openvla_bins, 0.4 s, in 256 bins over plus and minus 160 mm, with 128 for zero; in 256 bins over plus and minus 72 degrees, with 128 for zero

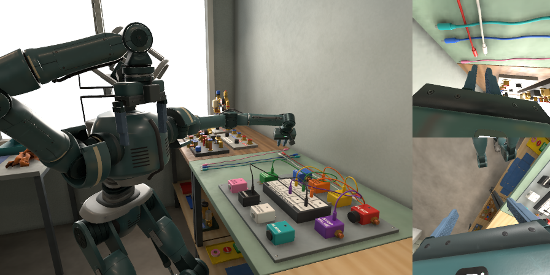R -144 -9 612, 3 96 27, 55 -24 80, 110. L 425 36 1473, 6 58 81, -100 1 7, 19. Base. Camera 519, -3 -96 -27

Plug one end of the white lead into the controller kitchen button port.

128 128 128 128 128 128 255 128 131 129 128 128 128 44 128 128 128
